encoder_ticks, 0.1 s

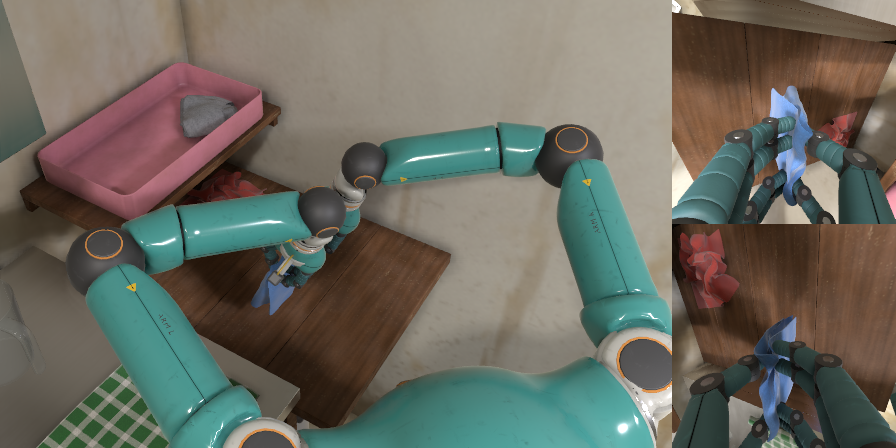R joints 122 42 -93 91 -84 57 33, 554 40 991, 29 28 -92, -67 -62 -40, 2, tips 0 -23 145, 12 -4 144, -12 -3 144. L joints 114 54 -81 115 -102 91 127, 494 107 992, 39 17 -91, 68 61 41, 1, tips 0 22 145, 12 5 143, -12 5 144. Torso joints 443. Base. Camera -285 261 1848, 70 -22 -68, -29 -96 2
3437,2532,993,3088,1096,2700,2426,2,0,-23,145,12,-4,144,-12,-3,144,3344,2659,1125,3359,892,3087,3493,1,0,22,145,12,5,143,-12,5,144,443,0,0,2048

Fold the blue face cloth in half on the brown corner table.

3430,2546,968,3128,1060,2657,2467,0,0,-11,141,12,-10,141,-12,-11,141,3333,2637,1108,3374,859,3089,3529,0,0,11,141,12,10,141,-12,11,141,444,0,0,2048
